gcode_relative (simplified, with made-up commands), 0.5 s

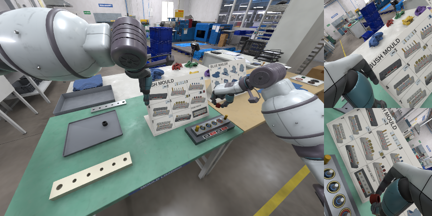R 760 -274 998, 27 -18 -95, 56 83 1, 8, tips 23 38 153, 24 78 155, 9 55 79. L 632 116 1106, 1 -1 -100, -97 -24 -1, 29, tips 21 -24 153, 22 -93 155, 9 -55 93. Base. Head 5 39. Camera 230 8 1374, 77 7 -63, 9 -100 0

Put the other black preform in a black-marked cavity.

T1 G91 G1 X-44.0 Y27.6 Z-20.7 A-5.3 B-8.8 C4.0 S0.0
T1 M100 (thumb) -0.4 -0.4 -0.3
T1 M100 (index) -0.4 0.0 -0.3
T2 G91 G1 X9.2 Y97.3 Z-61.5 A0.1 B0.1 C5.4 S29.7
